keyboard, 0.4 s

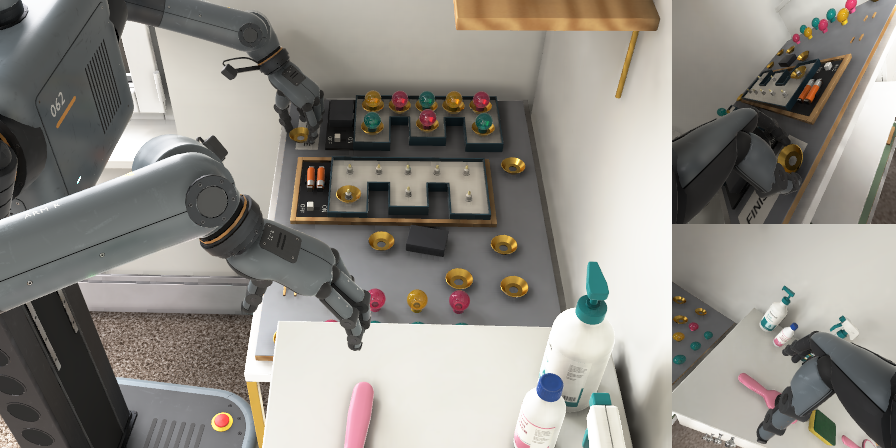R -54 687 540, -1 100 -1, 99 1 -15, 96, tips 17 -13 122, 29 106 123, 6 107 125, -18 107 121. L -97 1037 1268, 4 100 -2, -85 4 53, 27, tips 17 -16 124, 26 -74 125, 6 -44 74, -13 -40 66. Camera 1850, -2 72 70, 100 3 0

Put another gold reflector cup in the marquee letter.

L> r5 x3 thumb -2 -2 0 index 0 1 0
